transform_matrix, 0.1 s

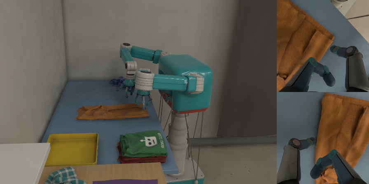R 360 -102 94, 4 3 -100, 63 78 5, 47, tips 0 -30 123, -17 0 79, 0 30 123, -98 0 106. L 295 47 87, 0 0 -100, -98 19 1, 46, tips 0 30 123, -17 0 79, 0 -29 123, -98 0 106. Base. Camera 662 1477 786, -21 -90 -38, -98 21 4
right matrix: -0.778 0.628 0.036 0.360 0.629 0.777 0.029 -0.102 -0.009 0.045 -0.999 0.094; gripper: 0.047; thumb: 0.000 -0.030 0.123; index: -0.017 0.000 0.079; middle: 0.000 0.030 0.123; ring: -0.098 0.000 0.106
left matrix: -0.190 -0.982 -0.004 0.295 -0.982 0.190 0.004 0.047 -0.003 0.005 -1.000 0.087; gripper: 0.046; thumb: 0.000 0.030 0.123; index: -0.017 0.000 0.079; middle: 0.000 -0.029 0.123; ring: -0.098 0.000 0.106
base: 0.000 0.000 0.000

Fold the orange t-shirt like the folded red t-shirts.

right matrix: -0.683 0.730 0.026 0.342 0.731 0.682 0.023 -0.099 -0.001 0.034 -0.999 0.088; index: -0.017 0.000 0.080; middle: 0.000 0.029 0.123
left matrix: -0.060 -0.998 -0.006 0.294 -0.998 0.060 0.004 0.047 -0.003 0.006 -1.000 0.081
